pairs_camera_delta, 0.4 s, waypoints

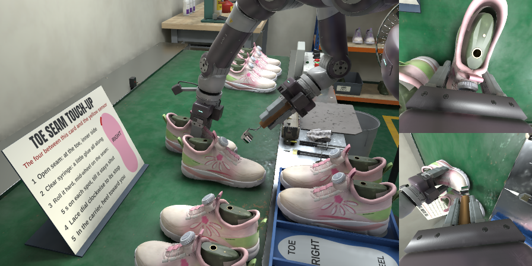R 188 -34 958, -73 64 22, 68 66 32, 22. L 0 13 1007, -18 84 51, 37 -42 83, 68. Base. Camera 512, 0 -89 -46

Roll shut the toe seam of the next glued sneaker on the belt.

R: position x=+9 y=-29 z=+10 rotation rx=+0.4 ry=-3.4 rz=-0.6 grip=-9 | L: position x=+3 y=+0 z=-2 rotation rx=+0.0 ry=+0.3 rz=-0.9 grip=+15 | base forward=+0 left=+0 turn_left=+0.0
